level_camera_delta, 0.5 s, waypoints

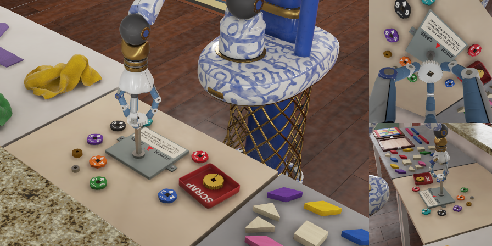R -111 839 1254, -1 100 -1, 82 0 -57, 49, tips 0 -33 146, 28 16 147, -28 16 146. Base. Camera 980, 1 56 83, 100 -2 0

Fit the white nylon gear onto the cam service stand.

R500522500500500500486t500507498i489494496m511494496 B500500500
